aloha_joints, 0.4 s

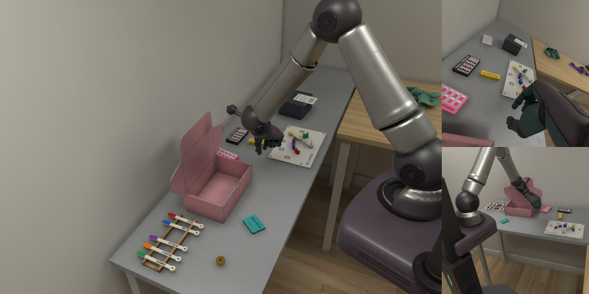R joints -1 44 8 105 -69 48 149, 547 -57 110, 17 0 -99, 11 -99 2, 7, tips 15 30 123, 16 62 124, 6 44 73, -10 40 65, -21 39 59. Torso joints 716. Base. Camera -85 689 840, 60 -53 -59, -69 -72 -5
[-0.010, 0.759, 0.145, 1.824, -1.197, 0.835, 2.596, 0.08, 0.015, 0.030, 0.123, 0.016, 0.062, 0.124, 0.006, 0.044, 0.073, -0.010, 0.040, 0.065, -0.021, 0.039, 0.059, 0.716, 0.000, 0.000, 0.000]

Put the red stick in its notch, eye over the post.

[-0.223, 0.758, 0.262, 1.815, -1.118, 1.006, 2.633, 0.06, 0.015, 0.033, 0.123, 0.015, 0.059, 0.124, 0.006, 0.044, 0.074, -0.010, 0.040, 0.065, -0.021, 0.039, 0.059, 0.716, 0.000, 0.000, 0.000]
